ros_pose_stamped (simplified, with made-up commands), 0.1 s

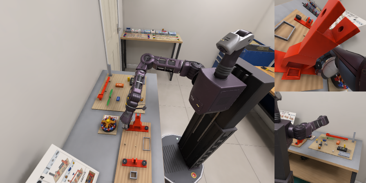R 519 -30 892, 1 0 -100, 66 75 0, 17, tips 9 25 104, 21 55 105, 6 55 105, -8 34 48, -18 34 43. Base. Camera 575 438 1614, -17 -73 -66, -98 19 4
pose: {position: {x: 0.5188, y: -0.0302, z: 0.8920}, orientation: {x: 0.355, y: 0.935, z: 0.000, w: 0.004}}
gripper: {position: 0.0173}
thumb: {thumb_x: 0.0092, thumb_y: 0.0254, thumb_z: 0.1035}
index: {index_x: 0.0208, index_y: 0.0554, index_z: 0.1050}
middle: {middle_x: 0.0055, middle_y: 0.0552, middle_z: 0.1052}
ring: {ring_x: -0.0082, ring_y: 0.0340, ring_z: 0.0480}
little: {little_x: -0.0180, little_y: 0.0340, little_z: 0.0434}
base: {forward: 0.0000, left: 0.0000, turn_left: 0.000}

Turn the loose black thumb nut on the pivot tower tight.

pose: {position: {x: 0.5194, y: -0.0311, z: 0.8924}, orientation: {x: 0.356, y: 0.934, z: -0.001, w: 0.004}}
gripper: {position: 0.0032}
thumb: {thumb_x: 0.0114, thumb_y: 0.0309, thumb_z: 0.1020}
index: {index_x: 0.0198, index_y: 0.0519, index_z: 0.1040}
middle: {middle_x: 0.0050, middle_y: 0.0522, middle_z: 0.1047}
ring: {ring_x: -0.0083, ring_y: 0.0344, ring_z: 0.0476}
little: {little_x: -0.0177, little_y: 0.0340, little_z: 0.0432}
base: {forward: 0.0000, left: 0.0001, turn_left: 0.000}
